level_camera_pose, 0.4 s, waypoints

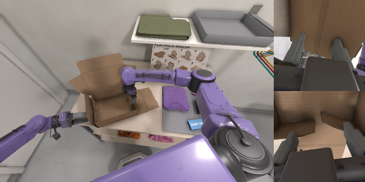R -45 603 398, -1 100 1, -49 -2 87, 92. L -299 596 246, 88 34 32, 33 -94 11, 55. Base. Head -20 54. Camera 1471, 0 81 59, 100 0 0
R489651349499600501451498587092 L425649312588534532533406511055 B500500500 E500500

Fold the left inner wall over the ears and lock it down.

R489655350500600500451500587094 L435650316570566525563425522055 E499500
